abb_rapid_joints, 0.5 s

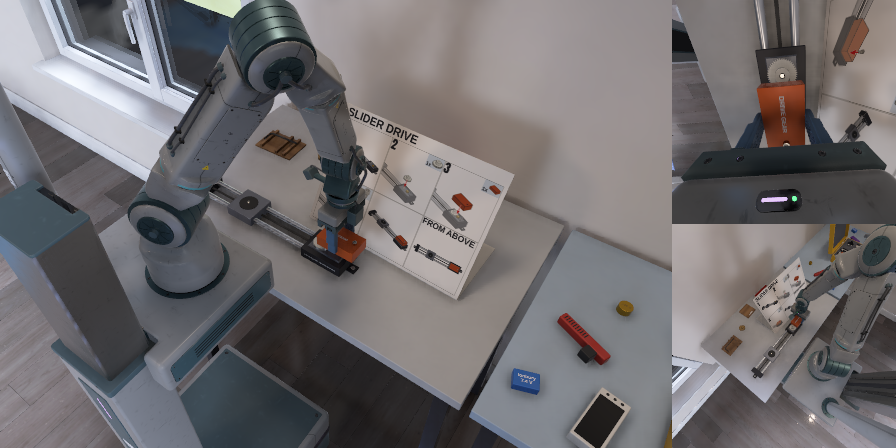R joints 68 29 38 138 -46 25 -80, 334 -184 88, 0 0 -100, 100 -1 0, 55. Torso joints 600. Base. Camera -325 -625 960, 57 39 -72, 57 -82 0
MoveAbsJ [67.5,28.9,38.0,138.5,-45.6,24.8,-79.6], vmax, fine, tool0;
g_MoveTo 55.4;
Set_torso [599.7];
Set_base [0.0,0.0,0.0];

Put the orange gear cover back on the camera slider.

MoveAbsJ [60.1,28.4,35.5,141.3,-47.7,21.8,-71.7], vmax, fine, tool0;
g_MoveTo 45.4;
